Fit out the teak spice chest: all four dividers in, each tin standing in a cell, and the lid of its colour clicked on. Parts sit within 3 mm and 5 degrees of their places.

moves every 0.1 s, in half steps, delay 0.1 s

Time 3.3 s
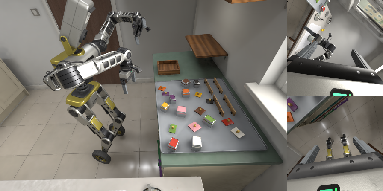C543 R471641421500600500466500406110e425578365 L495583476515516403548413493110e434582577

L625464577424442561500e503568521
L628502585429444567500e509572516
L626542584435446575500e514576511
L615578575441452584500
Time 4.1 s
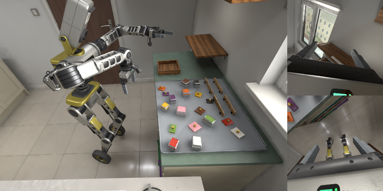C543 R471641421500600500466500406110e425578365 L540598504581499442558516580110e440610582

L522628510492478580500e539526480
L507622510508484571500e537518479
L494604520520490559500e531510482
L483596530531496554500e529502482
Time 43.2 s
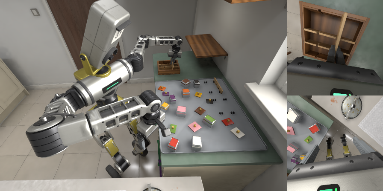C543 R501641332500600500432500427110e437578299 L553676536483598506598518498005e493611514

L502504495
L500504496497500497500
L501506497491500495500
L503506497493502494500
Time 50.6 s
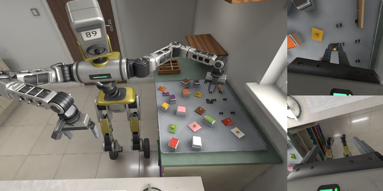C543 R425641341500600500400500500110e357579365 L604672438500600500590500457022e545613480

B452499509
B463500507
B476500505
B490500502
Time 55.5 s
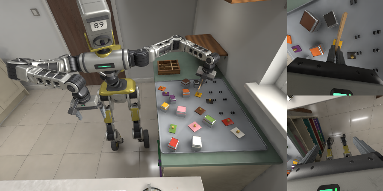C543 R427641364500600500400500497110e359579387 L588669448489598513585516450005e551610498

hold
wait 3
L499502498
hold
hold
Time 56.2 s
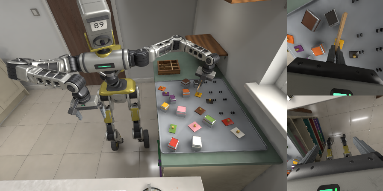C543 R427641364500600500400500497110e359579387 L587669447487598513584518449005e551610498

hold
B505500499
B516500494
B532500489
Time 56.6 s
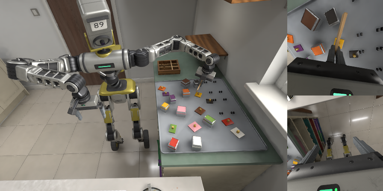C543 R427641363500600500400500497110e359579386 L587669446488598513584517449005e552610497

B546499484
B553499481
B553499481
B546499484
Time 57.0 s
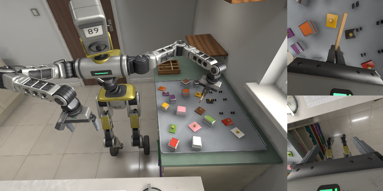C543 R423641347500600500400500501110e356579372 L587669423488598514582518446005e553610475

B533500489
B516500494
B503500501
B498500510
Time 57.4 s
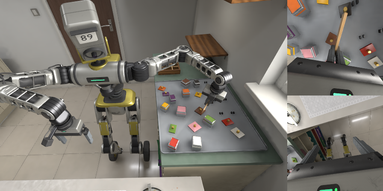C543 R419641332500600500400500505110e353579360 L585669402489598515580518443005e554610455

B499500519
B500500529
L500500500 B500500537
B500500545
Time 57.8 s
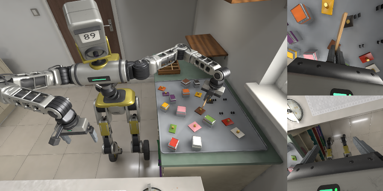C543 R424641332500600500400500499110e357579356 L587669410488598514583518447005e552610462

R503500501 B501500553
L500500500 B501500560
R502500499 L501500502 B500500566
B500500571
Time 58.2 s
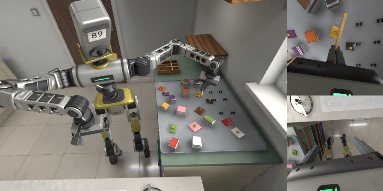C543 R443641332500600500402500482110e370579345 L588669438486598511591518463005e546610480

B500500576
B500500579
B500500581
B500500583
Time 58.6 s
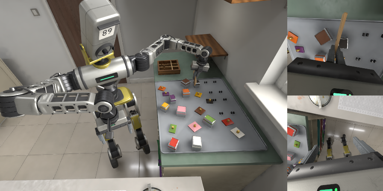C543 R462641335500600500407500463110e391579333 L584669468484598508597518481005e533610504

B500500583
B500500582
B500500580
B500500578
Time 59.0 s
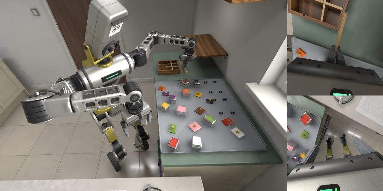C543 R488641347500600500421500439110e417579325 L568669508482598503598518509005e512610525

B500500574
B500500569
L500500500502500499500 B500500563
B500500557
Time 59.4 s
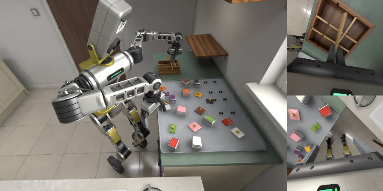C543 R505641360500600500436500423110e441579324 L549669535482598500594518530005e490610540

B500500549
B500500541
L501500497 B500500533
R499500498 B500500525
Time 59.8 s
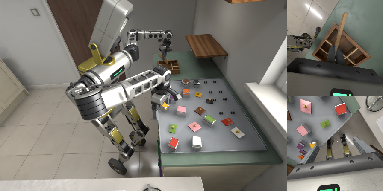C543 R515641371500600500447500415110e457579326 L534669550482598498589517543005e473610547

B500500515
R499500498 L501498497 B500500506
hold
L502500499
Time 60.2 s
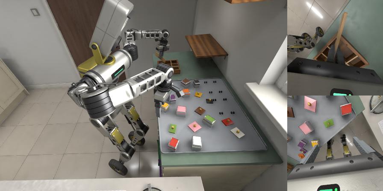C543 R517641373500600500451500413110e462579327 L529669553482598497587517546005e467610549

hold
hold
hold
L506500484500514500500
L512500468500528500500
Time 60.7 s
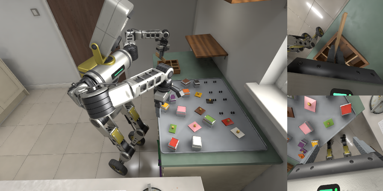C543 R517641373500600500451500413110e462579327 L529669553482598497587517546005e467610549

L517498455500542500500
L521498449500548500500
L520500452500544500500
L516504462498536501500
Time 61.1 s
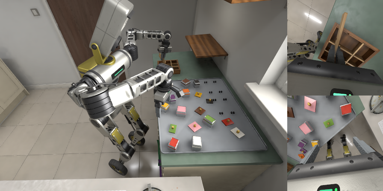C543 R517641373500600500451500413110e462579327 L533669544482598502597517520005e471609549

L511518471498528501500e518508501
L507532477500520500500
L505524487500510500500
L500508496500504500500
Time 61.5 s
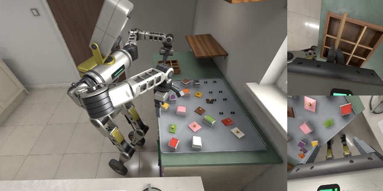C543 R517641373500600500451500413110e462578327 L536672538483598506598517498005e475610549

L500500500
hold
hold
hold
L500506500
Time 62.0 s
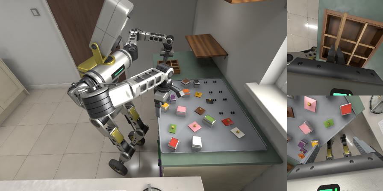C543 R517641373500600500451500413110e462578327 L536673537483598506598517497005e475610549

L500514500
L500514500
L502510499
L503506501500498500500
